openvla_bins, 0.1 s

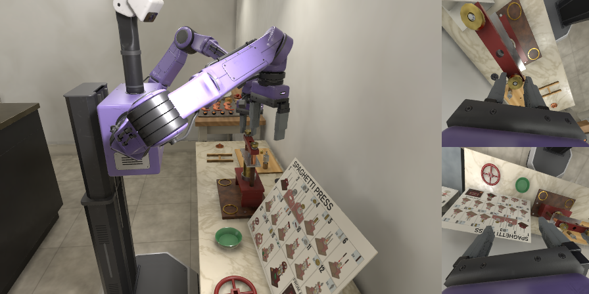R 123 -49 746, -1 91 41, -51 -36 78, 94. L 109 -64 1101, -1 91 41, -82 -24 51, 38. Base. Camera 673, 1 -91 -41

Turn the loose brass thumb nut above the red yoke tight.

128 128 128 128 128 128 255 128 128 128 129 111 121 103 128 128 128
